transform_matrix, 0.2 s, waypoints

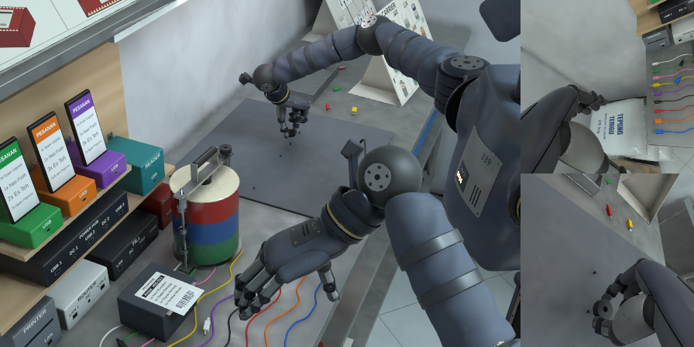R 336 -701 53, -8 12 -99, -73 -68 -3, 11, tips 15 28 124, 16 64 126, 7 44 64, -10 42 57, -22 41 51. L 475 270 374, 0 0 -100, -100 0 0, 96, tips 15 12 123, 21 -106 124, 4 -106 125, -13 -107 122, -28 -104 102. Base. Camera 575 861 973, -8 -82 -56, -100 8 2
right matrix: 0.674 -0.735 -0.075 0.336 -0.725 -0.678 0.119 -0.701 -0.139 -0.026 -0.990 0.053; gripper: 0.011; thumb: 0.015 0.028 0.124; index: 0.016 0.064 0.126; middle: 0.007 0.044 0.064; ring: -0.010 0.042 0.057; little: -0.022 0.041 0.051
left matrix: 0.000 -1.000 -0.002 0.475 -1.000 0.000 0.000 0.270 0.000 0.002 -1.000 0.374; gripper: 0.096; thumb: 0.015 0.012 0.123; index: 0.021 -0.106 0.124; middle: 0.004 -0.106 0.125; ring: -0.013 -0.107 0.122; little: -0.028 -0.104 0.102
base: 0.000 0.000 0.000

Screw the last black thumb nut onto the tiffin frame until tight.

right matrix: 0.821 -0.562 -0.095 0.417 -0.554 -0.826 0.100 -0.670 -0.134 -0.030 -0.990 0.146; gripper: 0.000; thumb: 0.016 0.040 0.121; index: 0.017 0.052 0.123; middle: 0.007 0.045 0.063; ring: -0.010 0.041 0.058; little: -0.021 0.041 0.051
left matrix: 0.000 -1.000 -0.001 0.474 -1.000 0.000 0.000 0.271 0.000 0.001 -1.000 0.375
